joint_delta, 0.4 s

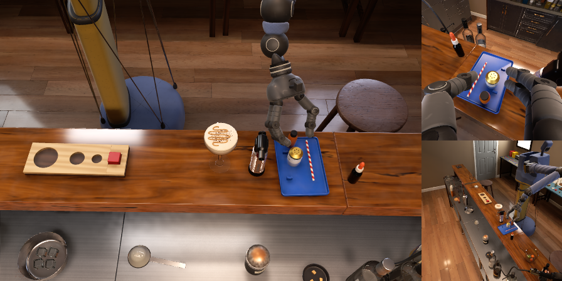R joints 107 11 109 103 24 -18 -33, 546 -1018 377, 16 -74 -65, -98 -21 0, 58, tips 0 -41 177, 15 39 179, -15 39 178. Torso joints 895. Base. Camera 204 -1598 1308, 9 54 -84, 99 -15 0

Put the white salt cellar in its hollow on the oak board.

R477525513469495492516501t500500500i500500500m500500500 B500500500
